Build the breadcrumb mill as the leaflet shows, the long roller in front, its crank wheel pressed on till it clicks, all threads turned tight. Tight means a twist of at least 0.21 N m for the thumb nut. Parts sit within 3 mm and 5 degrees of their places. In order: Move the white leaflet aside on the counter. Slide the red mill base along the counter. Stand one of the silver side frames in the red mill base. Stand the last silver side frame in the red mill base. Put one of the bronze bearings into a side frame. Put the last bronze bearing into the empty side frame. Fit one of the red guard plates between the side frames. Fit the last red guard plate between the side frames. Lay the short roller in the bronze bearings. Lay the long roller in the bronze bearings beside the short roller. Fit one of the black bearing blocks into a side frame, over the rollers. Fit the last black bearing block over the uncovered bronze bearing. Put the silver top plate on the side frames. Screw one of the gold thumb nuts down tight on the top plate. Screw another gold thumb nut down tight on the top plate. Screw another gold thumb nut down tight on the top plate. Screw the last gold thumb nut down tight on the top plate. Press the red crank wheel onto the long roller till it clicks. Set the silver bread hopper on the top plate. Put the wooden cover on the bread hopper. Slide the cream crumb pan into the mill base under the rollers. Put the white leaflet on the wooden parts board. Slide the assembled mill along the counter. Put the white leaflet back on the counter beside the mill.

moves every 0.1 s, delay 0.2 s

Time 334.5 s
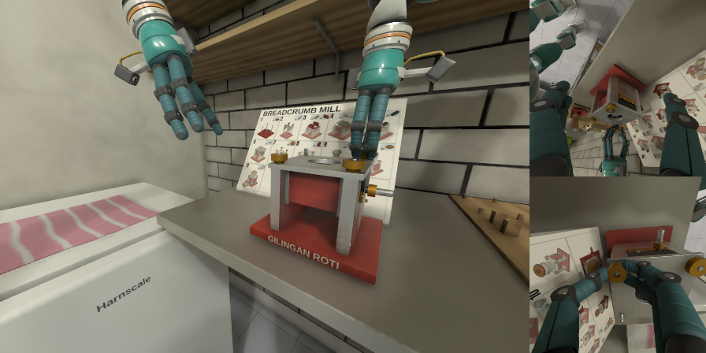C514 R544505330495600505418498443017t500480645i512514645m488514646e609441287 L476496326543591500500500600126t500575646i512426646m488426647e417455260 E480514

R501499500498558502500
R501499500498554502500
R501500500499535501500
hold
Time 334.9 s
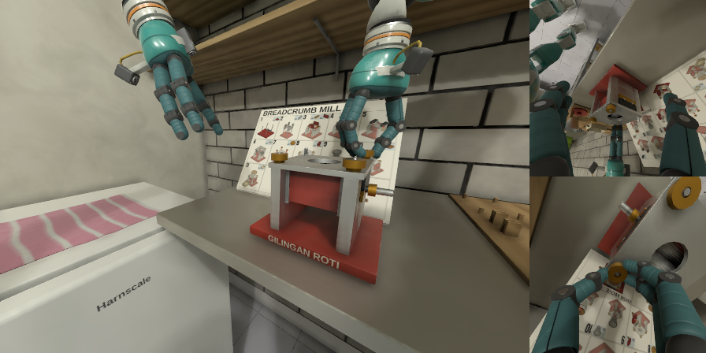C514 R544505330495600505401494513017t500480645i512515646m488514647e609439286 L476496326542591500500500600126t500575646i512426646m488426647e417454260 E480514

R500499499500502500500
hold
R500500500
Rt500508497i500493498m500493498
R500499500500498500500t500503499i500498499m500498499
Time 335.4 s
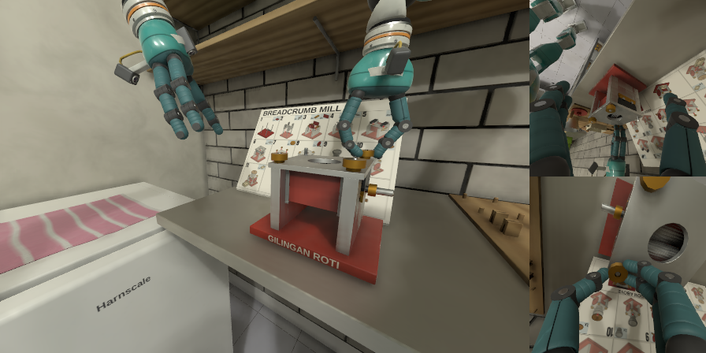C514 R544505330495600505403494524017t500481645i512515646m488515647e608439286 L476496326542591500500500600126t500575646i512426646m488426647e417454260 E480514

R500499500500495500500t500499500i500501500m500501500
R500498500500490500500t500498500i500502500m500502500
R500497500500482499500t500497500i500503500m500503500
R500497499501465499500t500496500i500504500m500504500e499499500
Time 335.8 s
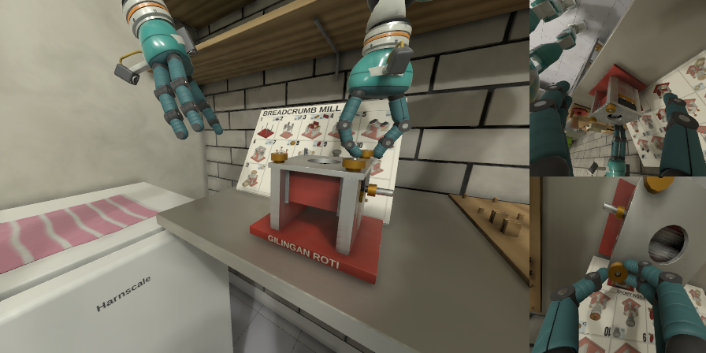C514 R544504330495600504401495513022t500479645i512518646m488517647e608439287 L476496326542591500500500600126t500575646i512426646m488426647e417454260 E480514

R500499499501450498500t500495500i500506500m500508499
R500500500501443498500
R500501501501441498500t500499500m500504500
R500500501501441498500e500502501
